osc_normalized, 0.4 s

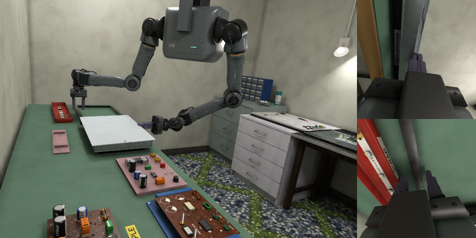R 247 -640 48, 0 1 -100, -86 50 0, 44. L 263 -106 60, 86 -50 1, -1 0 100, 1. Base. Camera 1191 663 414, -84 -49 -24, -52 84 11

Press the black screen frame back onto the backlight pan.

[0.001, -0.004, -0.121, 0.000, 0.000, 0.000, 0.06, -0.001, -0.004, -0.031, 0.000, 0.000, 0.000, 1.00, 0.000, 0.000, 0.000]
